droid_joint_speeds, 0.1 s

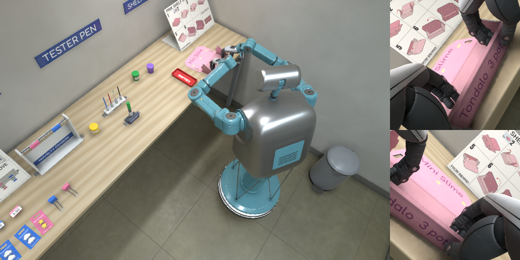R joints 94 18 -60 74 56 -64 15, 727 -39 847, 14 10 -99, 82 55 17, 11, tips 14 42 123, 21 67 125, 4 69 125. L joints 91 17 -62 98 30 -103 69, 648 74 845, 10 2 -99, -98 -19 -10, 42, tips 15 -18 124, 21 -75 126, 4 -76 125. Torso joints 110. Base. Camera -481 756 2143, 48 -24 -84, -37 -93 5

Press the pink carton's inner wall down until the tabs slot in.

[0.00, 0.00, 0.00, 0.00, 0.00, 0.00, 0.00, 1.00, 0.008, 0.010, -0.005, 0.000, 0.000, 0.000, 0.000, 0.000, 0.000, -0.01, 0.01, 0.00, 0.00, -0.01, 0.02, 0.00, 0.56, 0.000, 0.000, 0.000, 0.000, 0.000, 0.000, 0.000, 0.000, 0.000, 0.000, 0.000, 0.000, 0.00]
